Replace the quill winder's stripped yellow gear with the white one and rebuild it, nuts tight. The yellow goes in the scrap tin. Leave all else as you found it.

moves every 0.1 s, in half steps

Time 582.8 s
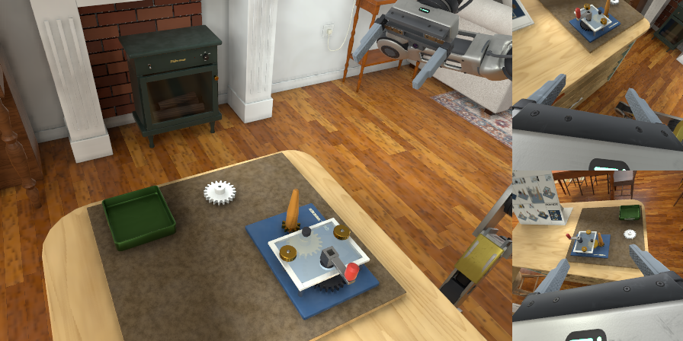C540 R562582413440558445431498572110e595600496 L623611338431567529542504591110e697624285

hold
R500496500 L500494500
R500482500e500482500 L500482500e500482500
R500466500e499466498 L500466500e502466499
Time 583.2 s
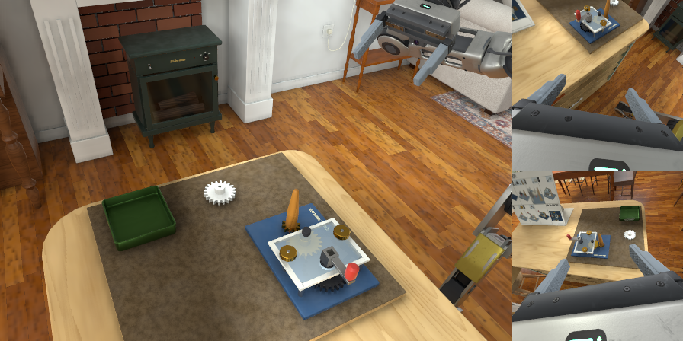C540 R562580413440558445431498572110e595598497 L623608338431567529542504591110e697622285

R500452500e501450502 L500454500e497456499
R500452500e504444505 L500452500e493456498
R500454500e504450505 L500454500e496458499
R500458500e501456502 L500458500e498458501
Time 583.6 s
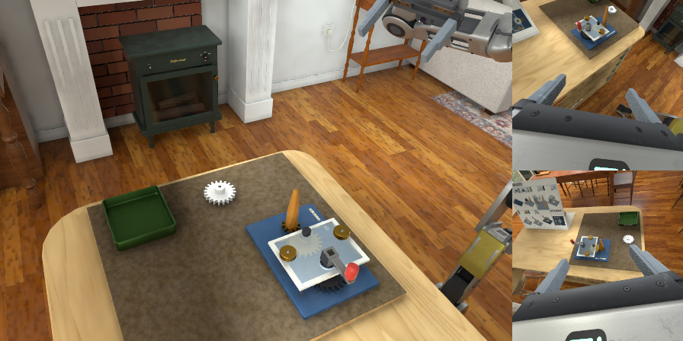C540 R562569413440558445431498573110e596587497 L623598338431567529542504591110e696613285

R500462500e499462498 L500462500e502460499
R500464500e499464498 L500464500e502462499
R500470500e496476495 L500470500e505468503
R500484500e495492491 L500484500e509480503
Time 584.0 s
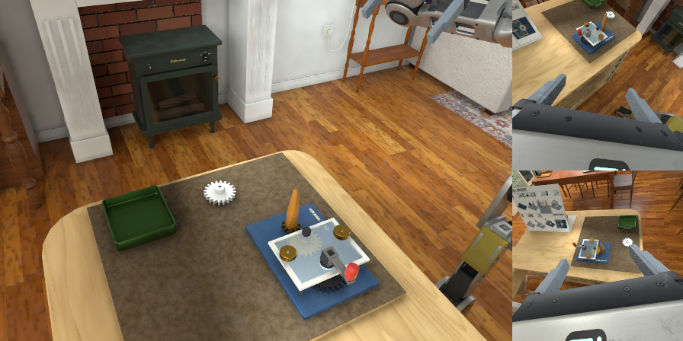C540 R562562413440558445431497572110e596579497 L623591338431567529542504591110e696605285

hold
hold
hold
R500498500
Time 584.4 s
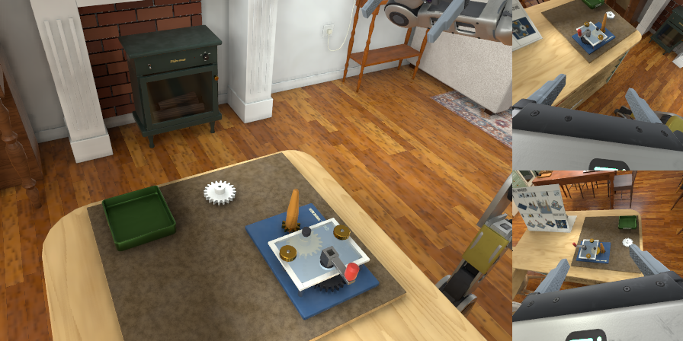C540 R562562413440558445431497572110e595580496 L623591338431567529542504591110e697604285

hold
B507500507
B521500520
B537501535
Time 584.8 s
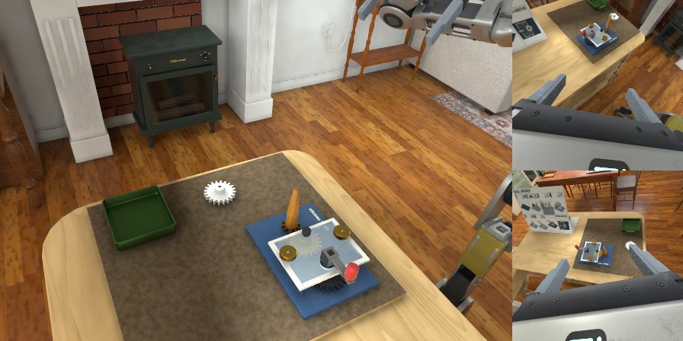C540 R557562406442557442428497570110e590580492 L621591333430567526538504592110e697604283

R493504492 B547502544
B548502545
R502498499 B541501538
B526501525
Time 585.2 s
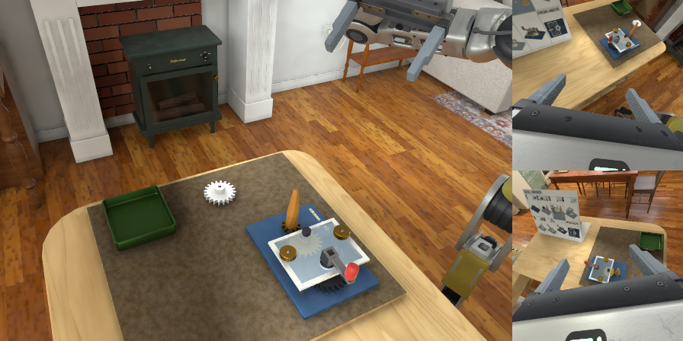C540 R543563379449558437421498561110e564579467 L615591314428567518527504596110e697604274

L503498503 B510501510
R504496507
hold
L498500501
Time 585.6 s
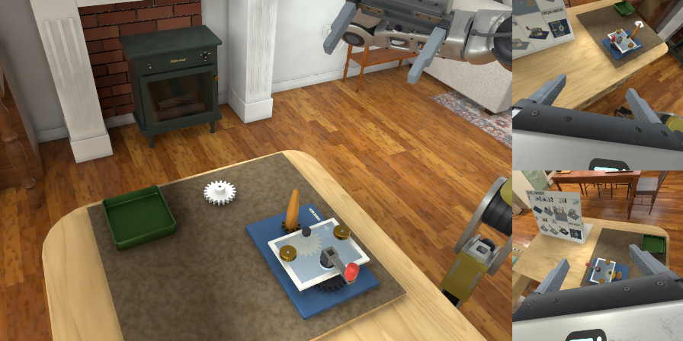C540 R542562376450558435420497560110e561579463 L615591312427567517526504597110e697604272

hold
hold
hold
R501516489502502499460
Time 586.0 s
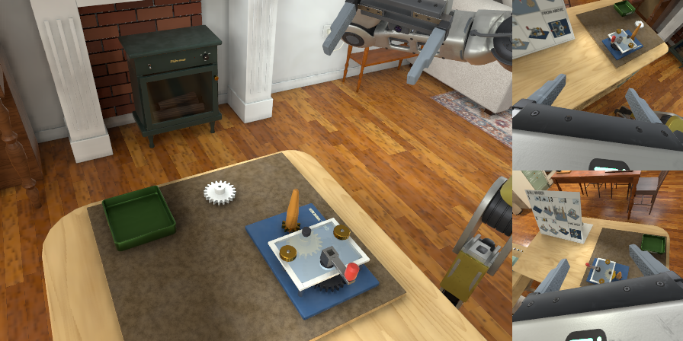C540 R542562376450558436420498560110e561580464 L615591312427567517526504597110e697604272

R500534479506506498460
R502542472505506496460
R502544472505508496462
R500546473505508496500e546356540
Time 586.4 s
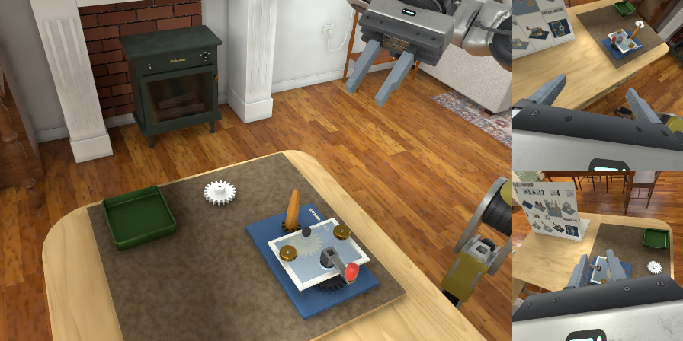C540 R542571370448561440423497563033e565565469 L614591312428567517526504597110e697604272

R502552472507508496500
R502562461506508494500
R500570456508510493500
R503578451510510493500
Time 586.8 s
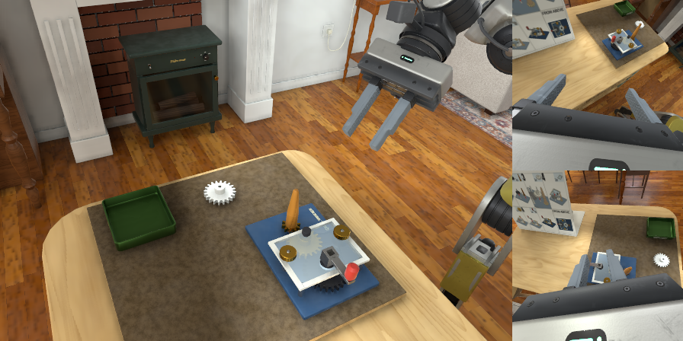C540 R542586362447568449428495569033e569539464 L615591312427567516526504597110e697604272

R504586446510512493500
R505590444510512491500
R505592444510512491500
R504590448510512491500e457514379
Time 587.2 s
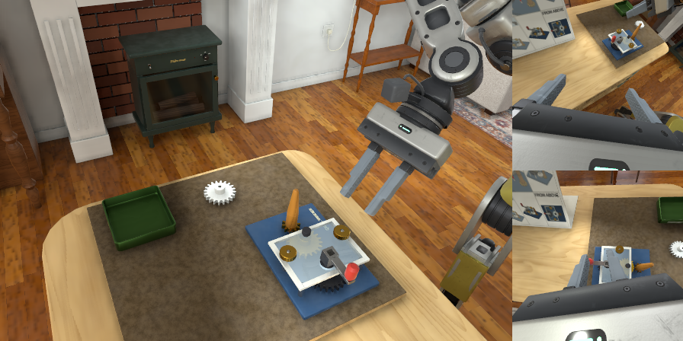C540 R542605350447575460435494575033e561527437 L615591312427567516526504597110e697604272

R505586450508512491500e454542397
R502570461506510494500e463550426
R502552474504508494500e477538449
R501530485
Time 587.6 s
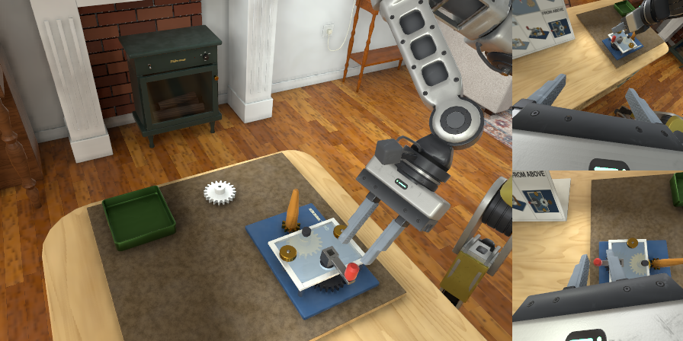C540 R543618344448579467440493579033e553536420 L615591312428567516526504597110e697604272

R502516493499502498500
hold
R500502500
hold
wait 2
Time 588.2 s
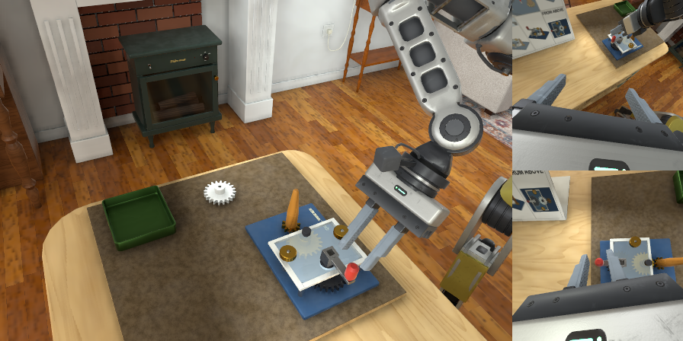C540 R543620343448579467440494580033e552537418 L615591312427567517526504597110e697604272

R499516498
R501532496
R501538497
R500534500500502500500
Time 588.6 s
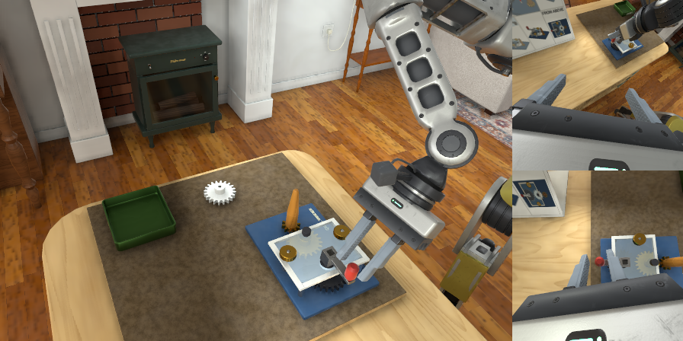C540 R543627342448579468440494580033e551540415 L615591312427567517526504597110e697604272

R499530503
R499524503
R500514500
hold
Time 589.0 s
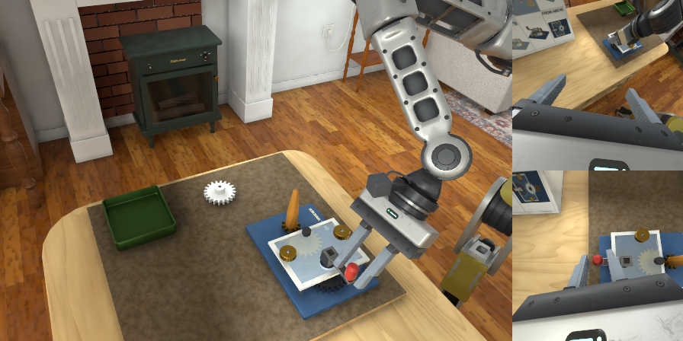C540 R543631342448579468441494580033e550543413 L615591312427567517526504597110e697604272

hold
R500498500500500500468
hold
hold
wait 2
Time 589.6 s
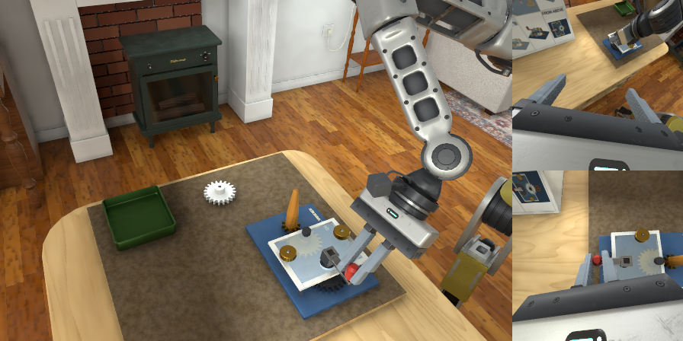C540 R543631342448579468441494580017e550543413 L615591312427567517526504597110e697604272

hold
R500488500
R500478500
R500470500
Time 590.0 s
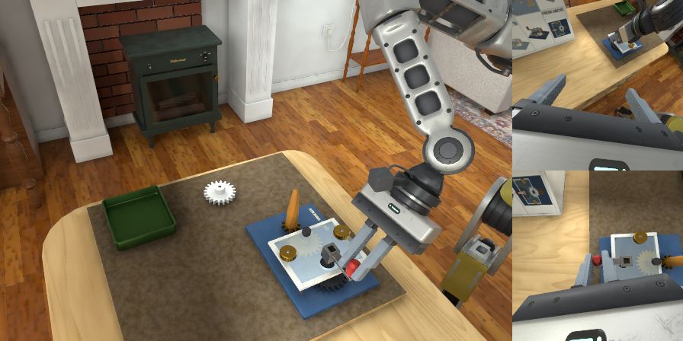C540 R543628342448579468441494580017e550541414 L615591312427567517526504597110e697604272

R501466502
R495452512503502501500
R488442527505504503500
R476440550508504504500
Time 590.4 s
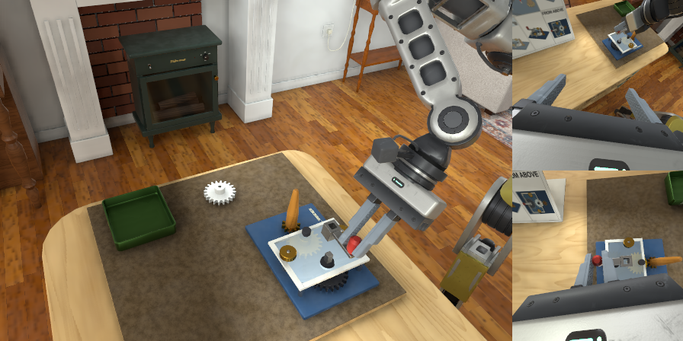C540 R541617346447579470442491581017e553536420 L615591312427567517526504597110e697604272

R465448572509506503500
R458460585508506504500
R456474590508506504500
R454486593509506503500
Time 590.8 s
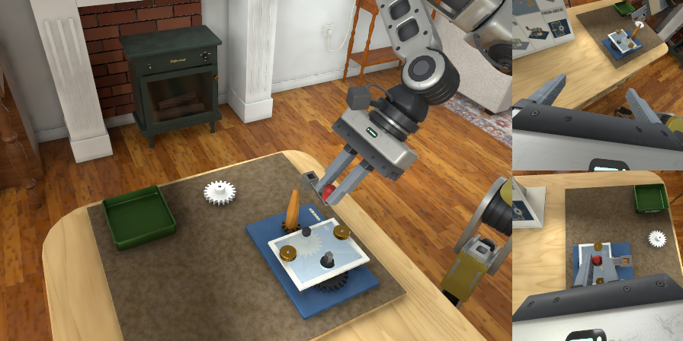C540 R534609362444579476445486582017e557536441 L615591312427567517526504597110e697604272

R453496595510506505500
R455510594510506505500
R456520590508508504500
R463524575508506504500
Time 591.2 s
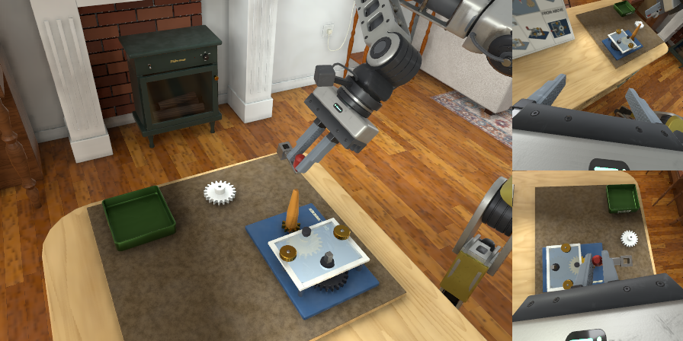C540 R523611384441579484450479584017e562551462 L615591312427567517526504597110e697604272

R473526553e518620549
R479528545505504503500e520636536
R477538552507506502500e531634526
R470558564509508503500e543612524
